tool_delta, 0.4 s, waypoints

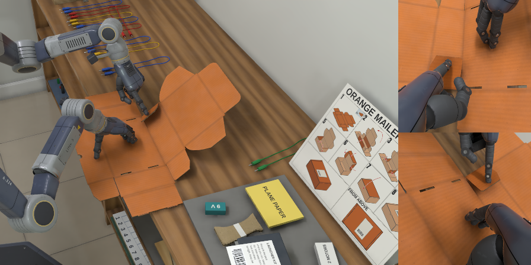R -221 1107 1204, 0 100 -1, 67 1 74, 96, tips 15 -12 123, 21 106 124, 4 106 126, -13 107 122, -28 104 102. L -201 1072 1394, -21 97 15, -78 -26 57, 0, tips 37 -81 84, 26 -148 91, 5 -40 64, -10 -38 59, -22 -37 55. Base. Camera 1925, 3 65 76, 100 -4 0

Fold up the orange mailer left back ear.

R500499511505500500500t500500500i500500500m499506499r500500500l500500500 L494487505500500500500t500500500i505499498m500500500r500500500l500500500 B500500500
